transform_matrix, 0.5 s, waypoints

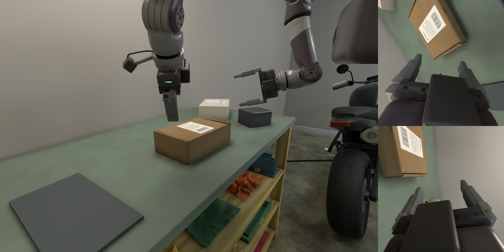R 444 -156 197, 88 40 -24, 22 10 97, 94. L 479 145 190, 36 -40 -85, -56 64 -53, 94. Base. Camera 90 497 285, 66 -69 -30, -73 -68 -2
right matrix: -0.415 0.217 0.884 0.444 0.910 0.098 0.403 -0.156 0.001 0.971 -0.238 0.197; gripper: 0.094
left matrix: -0.750 -0.557 0.357 0.479 -0.661 0.637 -0.397 0.145 -0.006 -0.534 -0.846 0.190; gripper: 0.094
base: 0.000 0.000 0.000

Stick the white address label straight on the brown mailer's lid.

right matrix: -0.415 0.214 0.885 0.447 0.910 0.097 0.403 -0.162 0.000 0.972 -0.234 0.202
left matrix: -0.749 -0.559 0.355 0.479 -0.662 0.637 -0.396 0.146 -0.005 -0.532 -0.847 0.190
